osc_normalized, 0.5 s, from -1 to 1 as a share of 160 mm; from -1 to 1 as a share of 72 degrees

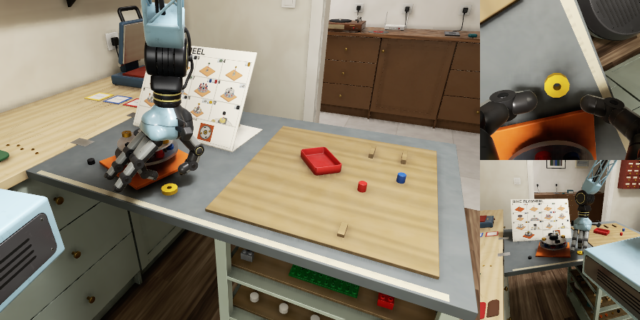R 565 -40 50, -9 8 -99, -75 65 12, 51, tips 0 -40 159, 30 124 158, 0 35 160, -30 125 156. Camera -69 -413 474, 84 25 -48, 28 -96 -2

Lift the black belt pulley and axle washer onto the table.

[0.000, -0.001, 0.017, 0.000, 0.000, 0.000, 0.34, 0.000, -0.009, 0.013, 0.000, 0.000, 0.000, 0.000, 0.014, 0.013, 0.000, 0.000, 0.000]
